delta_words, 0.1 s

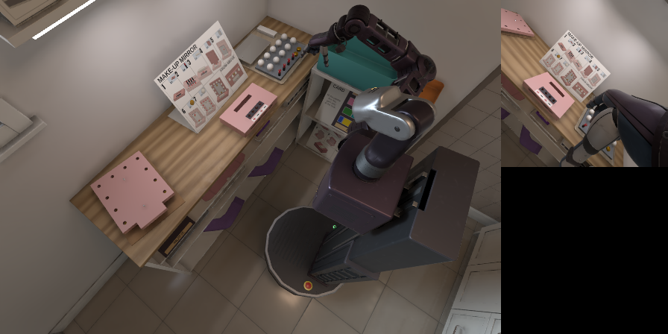R 208 690 761, 0 100 0, -86 0 51, 61, tips 13 -11 103, 13 89 104, 5 37 66, -9 33 60, -18 32 54. Base. Camera 1817, -3 90 43, 100 4 0

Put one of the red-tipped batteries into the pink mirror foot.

R right 0 close 1t500500500i500499500m500500496r500501496l501501496
